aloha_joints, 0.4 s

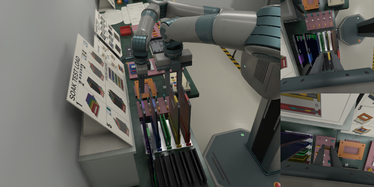R joints 103 36 -102 104 94 -82 70, 619 -172 153, 8 0 -100, -6 -100 0, 20. L joints 134 17 -118 107 -52 70 158, 514 42 295, 1 0 -100, -100 6 -1, 30. Torso joints 624. Camera 720 712 893, -8 -75 -65, -97 20 -11
[2.342, 0.305, -2.065, 1.862, -0.899, 1.222, 2.762, 0.24, 1.792, 0.624, -1.772, 1.809, 1.647, -1.431, 1.227, 0.15, 0.624]

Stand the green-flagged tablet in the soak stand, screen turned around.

[2.295, 0.461, -2.122, 1.718, -0.957, 1.341, 2.518, 0.24, 1.792, 0.624, -1.772, 1.808, 1.647, -1.431, 1.226, 0.00, 0.624]
